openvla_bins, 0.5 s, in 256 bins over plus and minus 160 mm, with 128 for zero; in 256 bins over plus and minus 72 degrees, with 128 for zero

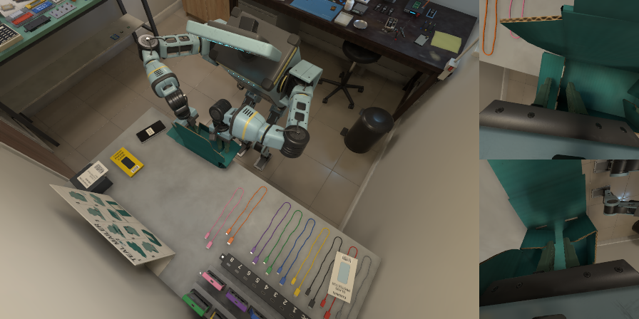R -225 -132 1146, 21 57 80, 58 -73 36, 18. L -74 -51 1067, 0 69 72, -81 -42 41, 30. Base. Camera 1883, -1 -44 -90

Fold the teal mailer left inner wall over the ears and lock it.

122 111 108 121 119 119 1 128 140 151 129 128 128 1 128 128 128
